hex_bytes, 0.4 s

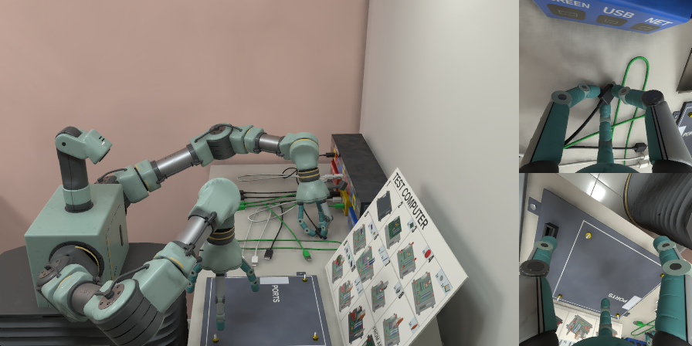R -81 722 959, 0 100 0, -2 0 100, 142, tips 0 -82 147, 71 41 147, -71 41 147. L 167 788 1358, 19 95 -25, 57 -31 -76, 20, tips 0 19 146, 15 -9 145, -15 -9 146. Base. Camera 805, 0 41 91, 100 0 0

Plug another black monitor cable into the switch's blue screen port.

8008008008008008000008008008008008008008008008007FB7BF7E27C88177A6F5F80082280C8297ED8187E37F4811800800800
